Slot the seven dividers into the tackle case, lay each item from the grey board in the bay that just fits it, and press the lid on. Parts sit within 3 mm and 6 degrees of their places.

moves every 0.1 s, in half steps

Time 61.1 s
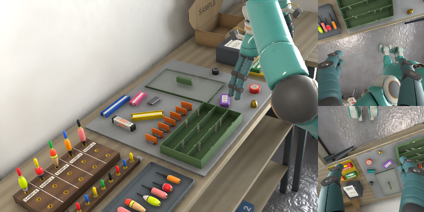C534 R582648549501600500421500439126t500425646i512574647m488574647e647610580 L550643480501600500579500561126t500575645i512426647m488426647e556610410

Rt500501500i500499500m500499500
R496500506t500509500i500491500m500491500
R492500516t500512500i500488500m500488500
R486502528t500511500i500489500m500489500
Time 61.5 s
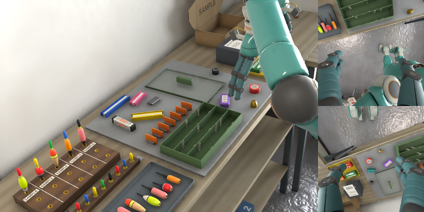C534 R581648552501600499421500439112t500435646i512564647m488564647e647611580 L550643480501600500579500561126t500575645i512426647m488426647e556610410

R482502536t500508499i500490499m500490499
R484500534t500507500i500489500m500489500
R488500524t500506500i500489500m500489500
R494500514t500506500i500488500m500488500
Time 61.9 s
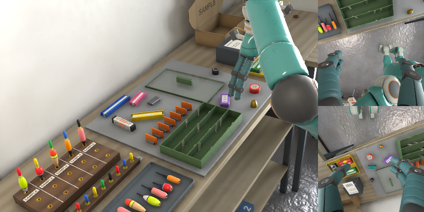C534 R578648558501600499421500439092t500443646i512552647m488552647e645613580 L550643480501600500579500561126t500575645i512426647m488426647e556610410

Rt500507500i500489500m500489500
Rt500507500i500489500m500489500
Rt500508500i500488500m500488500
Rt500509500i500488500m500488500
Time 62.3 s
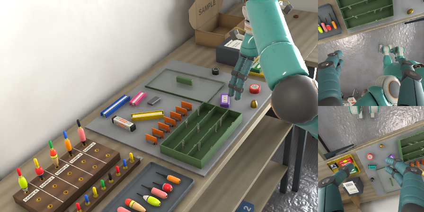C534 R578648558501600499421500439070t500451646i512538647m488538647e645613580 L550643480501600500579500561126t500575645i512426647m488426647e556610410

Rt500509500i500488500m500488500
Rt500509500i500488500m500488500
Rt500509500i500488500m500488500
Rt500512500i500487500m500487500 B502501506
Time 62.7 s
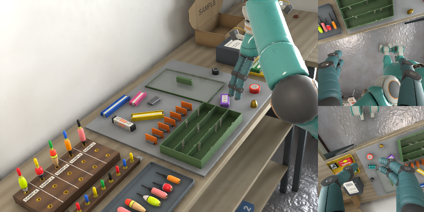C534 R578648558500600499421500439046t500462646i512525647m488525647e645613580 L550643480501600500579500561126t500575645i512426647m488426647e556610410

Rt500512500i500488500m500488500 B506504517
Rt500512500i500494500m500494500 B511507530
Rt500513500i500495500m500495500 B515510542
Rt500513500 B519513552
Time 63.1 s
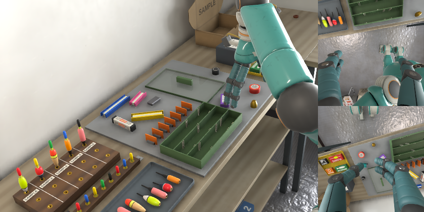C534 R563648551500600499428500431022t500477646i512516647m488516647e631613580 L544643471501600500573500569126t500575645i512426647m488426647e557610403

Rt500507498i500493498m500493498 B522516561
Rt500503500i500499500m500499500 B523517568
Rt500503500 B524518572
B526519574
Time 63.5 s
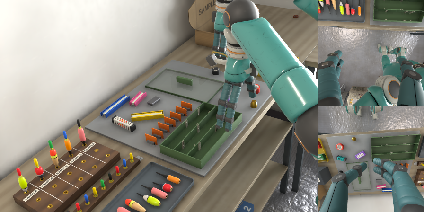C534 R536648532501600500444500417013t500483646i512513647m488513647e598613575 L535643449501600500557500582126t500575645i512426647m488426647e561610387

Rt500502500 B526519574
Ri500501500m500501500 B524518571
B523517566
B520514558
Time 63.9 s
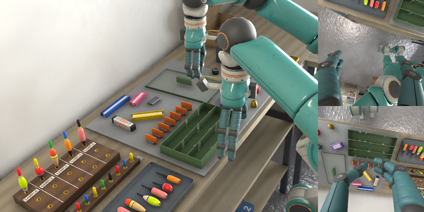C534 R514648508501600500462500407013t500484646i512514647m488514647e564613562 L530643426501600500538499593126t500575645i512426647m488426647e569611370

B517512550
B514509539
B510506527
B505503514
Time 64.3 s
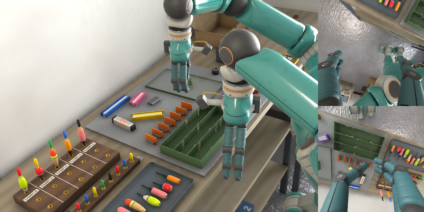C534 R504648494501600500473500404013t500484646i512514647m488514647e546613552 L529643414501600500528499596126t500575645i512426647m488426647e575610362

hold
hold
hold
hold
hold
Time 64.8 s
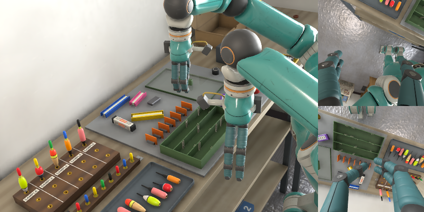C534 R505648494501600500473500404013t500484646i512514647m488514647e546613552 L530643415501600500528500596126t500575645i512426647m488426647e576610362

R490514504500504500500 L512500494
R476534510498508500500 L522500486
R456560518498512502500 L522500486
R440580526498516502500 L518500490
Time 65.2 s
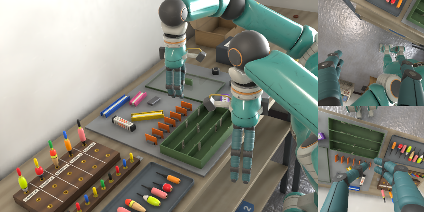C534 R499656496500600499467499405013t500484646i512514647m488514647e543617553 L533643412500600500528500596126t500575645i512426647m488426647e578613360

R434592530496520502500e478548514 L510500494
R432596530496522502500e480548510
R432594530496522504500e480552508
R434592528496520504500e482552504
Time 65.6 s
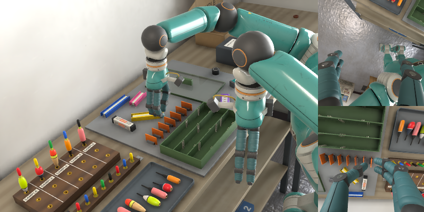C534 R484676502499600496452496412013t500484646i512514647m488514647e538628555 L534643412501600500528500596126t500575645i512426647m488426647e579613359

R448582522498518504500
R466570514498514504500
R482552508498508502500
R494532502498504502500
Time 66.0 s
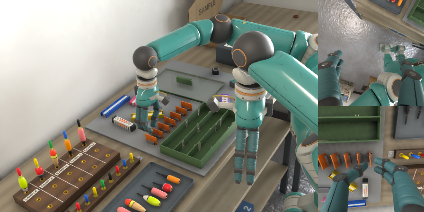C534 R475692505497600494443493418013t500484646i512514647m488514647e536637555 L534643412501600500528500596126t500575645i512426647m488426647e579613359

R498516500
R500508500
hold
hold
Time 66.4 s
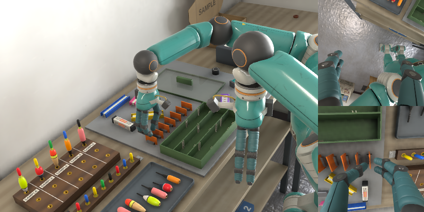C534 R475694505496600494443493418013t500484646i512514647m488514647e535639556 L534643412501600500528500596126t500575645i512426647m488426647e579613359

hold
R502510500500502500500
R502522500i500499500m500499500
R502528502t500505499i500496499m500496499
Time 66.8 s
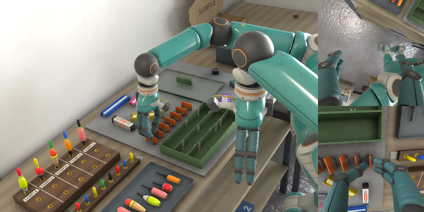C534 R476698505496600494442493419013t500484646i512514647m488514647e535640557 L534643412501600500528500596126t500575645i512426647m488426647e579613359

R500526500t500504500i500496500m500496500
R500516500t500505500i500495500m500495500
R500508500t500504500i500495500m500495500
Rt500505500i500495500m500495500
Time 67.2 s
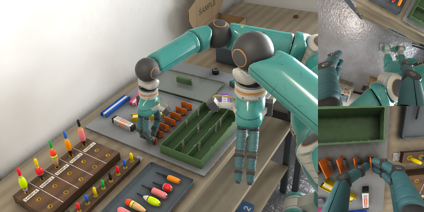C534 R476701506496600494442493419002t500490645i512509647m488509647e535642557 L534643412501600500528500596126t500575645i512426647m488426647e579613359

Rt500505500i500495500m500495500
R500500500t500502499i500498499m500498499
Rt500508496i500493497m500493497
Rt500513492i500489494m500489494
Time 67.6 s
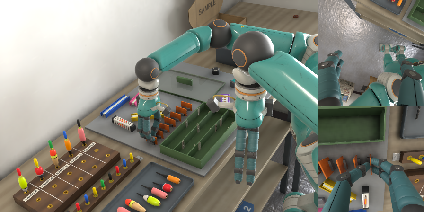C534 R475701506496600494442493419000t500491645i512507647m488507647e535642557 L534643412501600500528500596126t500575645i512426647m488426647e579613359

Rt500515492i500488494m500488494
R500496500t500515492i500488494m500488494
R500480500e502484496
R506460498500500498500e502474492
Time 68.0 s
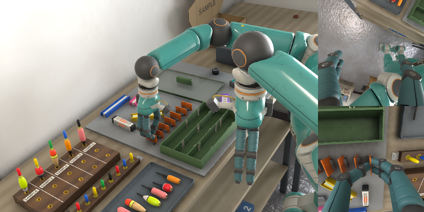C534 R476698505496600494442493419000t500492645i512507646m488507646e535640557 L534643412501600500528500596126t500575645i512426647m488426647e579613359

R532446486498500496500e510466506
R562442470494500492500
R586460458494500492500
R598486455494500490500e514480524
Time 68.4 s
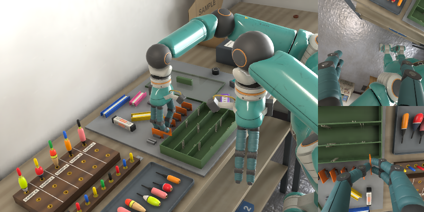C534 R491688498501600491442493419000t500492645i512507646m488507646e538634560 L534643412501600500528500596126t500575645i512426647m488426647e579613359

R592500457494498490500
R574506466494498492500
R546514478
R520520490498500496500
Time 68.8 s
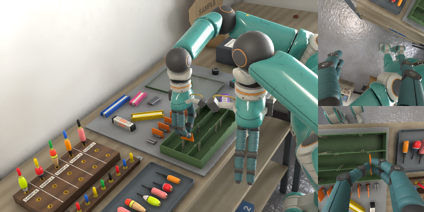C534 R505690492505599488442493419000t500492645i512507646m488507646e540633564 L534643412501600500528500596126t500575645i512426647m488426647e579613359

R506516496
hold
R500502500
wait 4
R500500502
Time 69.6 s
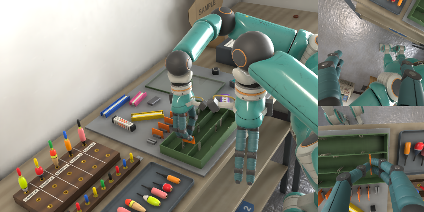C534 R505692492506599488442493419000t500492645i512507646m488507646e539634564 L534643412501600500528500596126t500575645i512426647m488426647e579613359

R500500502498500502500
R500500504
R500504502
R500506500
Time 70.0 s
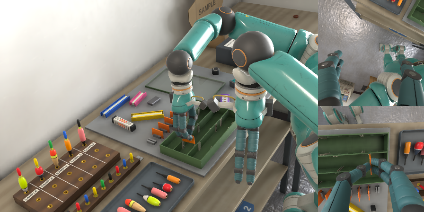C534 R505692493505599487442492419000t500492645i512507646m488507646e539634565 L534643412501600500528500596126t500575645i512426647m488426647e579613359

R498506502
R498506502
R498506502
R500508500502500502500
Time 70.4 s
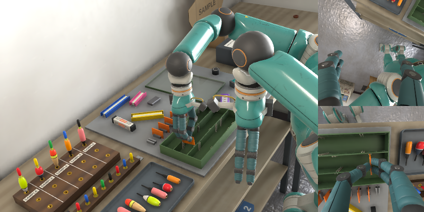C534 R505693493506599487442492419000t500492645i512507646m488507646e539635565 L534643412501600500528500596126t500575645i512426647m488426647e579613359

R502510498504500508500
R504510498506500510500
R502510498506500510500
R502510498506500510500
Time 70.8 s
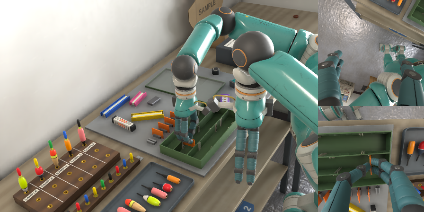C534 R505696492499600491443492418000t500492645i512507646m488507646e539634565 L534643412501600500528500596126t500575645i512426647m488426647e579613359

R502510498506500506500e502488494
R502512498504500504500
R500512498
R500512500 L500500500
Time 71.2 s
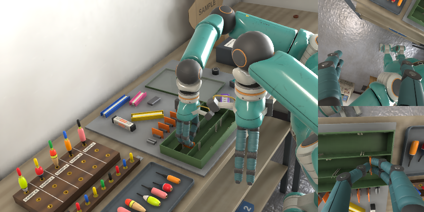C534 R506698492495600494443492418000t500492645i512507646m488507646e539633564 L534643412501600500528500596126t500575645i512426647m488426647e579613359

R500512500
R500510500
R500508500
R500506500
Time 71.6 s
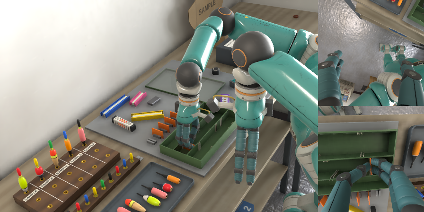C534 R505700492495600494443492418000t500492645i512507646m488507646e539634564 L534643412501600500528500596126t500575645i512426647m488426647e579613359

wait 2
R500502500t500509496i500493497m500493497
R500500500t500501500i500499500m500499500
Rt500499500i500501500m500501500
R500498500t500497500i500502500m500502500
R500496500t500497500i500503500m500503500
R500488500t500495500i500505500m500505500
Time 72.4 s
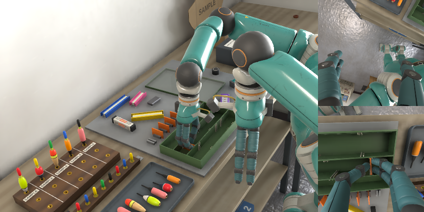C534 R505700492496600494443492418003t500489645i512509646m488509646e539634564 L534643412501600500528500596126t500575645i512426647m488426647e579613359

R500474500i500505500m500505500
R494464504
R468466528
R438474552502502500500t500499500
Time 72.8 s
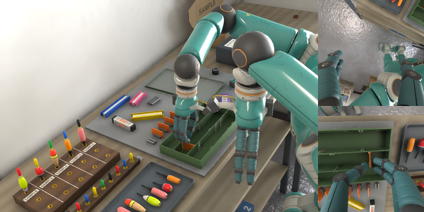C534 R503693494495600493443492418011t500485645i512514646m488514646e540632565 L534643411501600500528500596126t500575645i512426647m488426647e579613359

R422488568e502504510
R418498572e500508508
R428502562
R444506548502500500500
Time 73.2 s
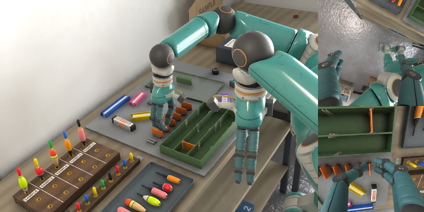C534 R486691509496600494442492419012t500485645i512514647m488514646e540634566 L534643412501600500528500596126t500575645i512426647m488426647e579613359

R466512530
R484518512
R494514504
R500508500
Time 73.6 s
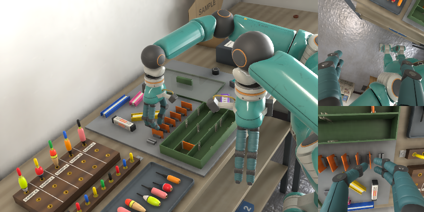C534 R481694513496600494442493419012t500485645i512514647m488514646e539637566 L534643412501600500528500596126t500575645i512426647m488426647e579613359

hold
hold
hold
R500510502
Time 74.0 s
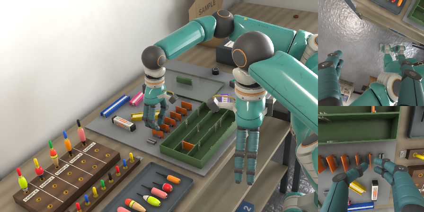C534 R481695513496600495442493419012t500485645i512514647m488514646e539637566 L534643412501600500528500596126t500575645i512426647m488426647e579613359

R500522502500502500500t500502500i500498500m500498500
R500526500t500503499i500497499m500497499
R500522498t500502500i500497500m500497500
R500516500t500504500i500495500m500496500
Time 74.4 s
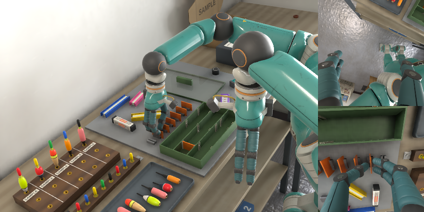C534 R481700513496600495442493419008t500487645i512512646m488511646e538639566 L534643412501600500528500596126t500575645i512426647m488426647e579613359

R500508500t500503501m500496501
R500502500t500504500i500496500m500496500
Rt500504500i500495500m500495500
Rt500505500m500495500
Rt500505498i500496498m500496498
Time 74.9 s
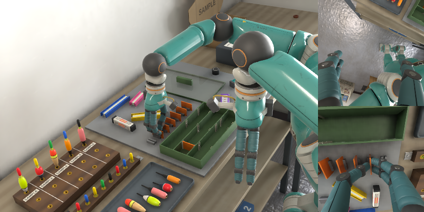C534 R481701513496600495442493419000t500490646i512507647m488508647e538640566 L534643412501600500528500596126t500575645i512426647m488426647e579613359

Rt500510495i500493496m500492496
R500502500t500515491i500489493m500488493
Ri500489494
Rt500515493i500488495m500487495
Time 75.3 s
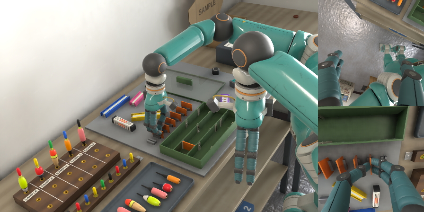C534 R481701513496600495442493419000t500492645i512507646m488507646e538640567 L534643412501600500528500596126t500575645i512426647m488426647e579613359

R500490500m500488495
R500472500
R514452492498500498500e506472498
R538440474496500496500e510462500
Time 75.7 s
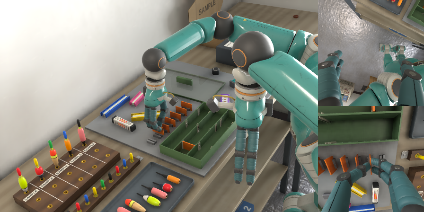C534 R482695512496600494442493419000t500492645i512507646m488507647e539637566 L534643412501600500528500596126t500575645i512426647m488426647e579613359

R564448456496500494500e512466504
R586472442496500492500e512476508
R596492437494500492500e508484506
R598498437494500492500e506486502
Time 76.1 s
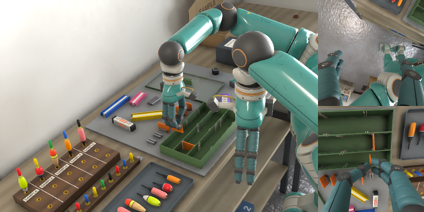C534 R500688501501600491441493419000t500492645i512507646m488507647e541631568 L534643412501600500528500596126t500575645i512426647m488426647e579613359

R588500443494500492500e502488494
R574500450494500494500
R552506464496500496500
R528514482498498496500
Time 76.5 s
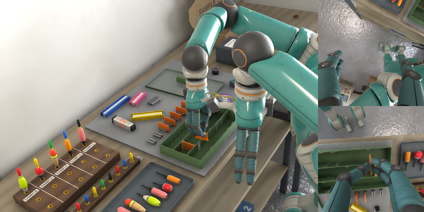C534 R516688490505599488441493420000t500492645i512507646m488507647e542629566 L534643412501600500528500596126t500575645i512426647m488426647e579613359

R510516494
R502510498
hold
R500502500
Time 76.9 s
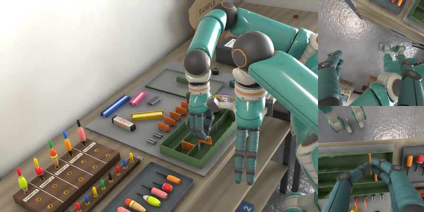C534 R518691489506599488442493419000t500492645i512507646m488507647e541630566 L534643412501600500528500596126t500575645i512426647m488426647e579613359

hold
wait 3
R500502500
R500504500
R500506502
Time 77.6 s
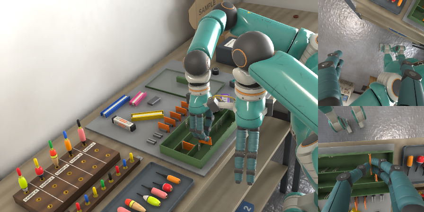C534 R518691489506599487442493419000t500492645i512507646m488507647e541631566 L534643412501600500528500596126t500575645i512426647m488426647e579613359

R500506500
R500506500
R498506502
R498506502
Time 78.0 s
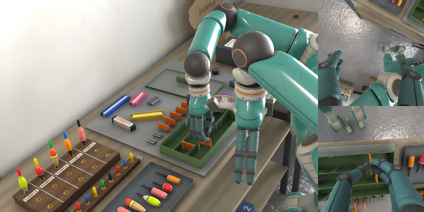C534 R517693489506599488442493419000t500492645i512507646m488507647e541632566 L534643412501600500528500596126t500575645i512426647m488426647e579613359

R498506502
R500508500502500502500
R502510498506500506500
R502510498508500510500
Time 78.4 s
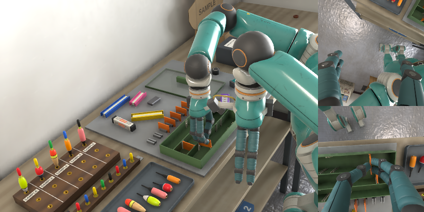C534 R517694489504599489442494419000t500492645i512507646m488507647e541632566 L534643412501600500528500596126t500575645i512426647m488426647e579613359

R502510498506500510500
R502510498506500510500
R502512498506500508500
R502512498
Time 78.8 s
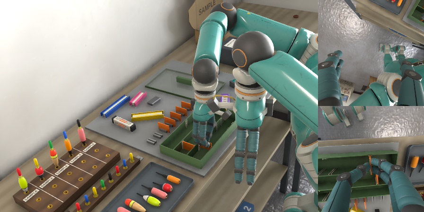C534 R518697489497600494442494419000t500492645i512507646m488507647e540630564 L534643412501600500528500596126t500575645i512426647m488426647e579613359

R500510500502500502500
R500510500e500498498
R500512500e500498498
R500512500
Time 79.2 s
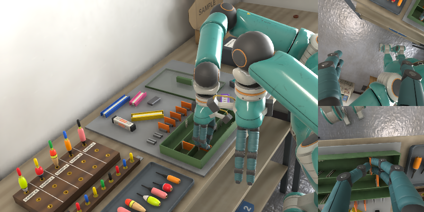C534 R518699489496600495442494419000t500492645i512507646m488507647e540630563 L534643412501600500528500596126t500575645i512426647m488426647e579613359

R500510500
hold
hold
Rt500509496i500493497m500492497
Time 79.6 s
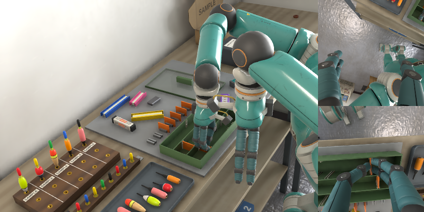C534 R518700489496600495442494419000t500492645i512507646m488507647e540631563 L534643412501600500528500596126t500575645i512426647m488426647e579613359

R500500500t500502499i500499499m500499499
Rt500499500i500501500m500501500
R500498500t500497500i500502500m500503500
R500494500t500496500i500503500m500503500
R500488500t500495500i500505500m500506500
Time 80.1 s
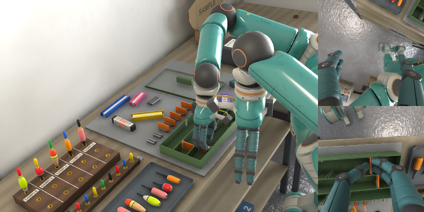C534 R518699489496600495442494419004t500488645i512510646m488510647e540630563 L534643412501600500528500596126t500575645i512426647m488426647e579613359

R500476500i500505500
R496466504t500497500
R470466530
R442474556
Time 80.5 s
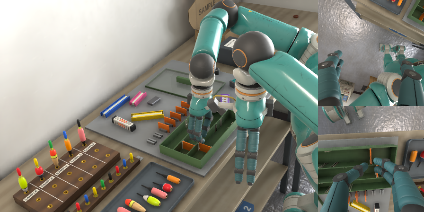C534 R513692493496600495442494419012t500485645i512514646m488514647e541628565 L534643411501600500528500596126t500575645i512426647m488426647e579613359

R426486574e514506538
R420496582
R418500582
R422502578
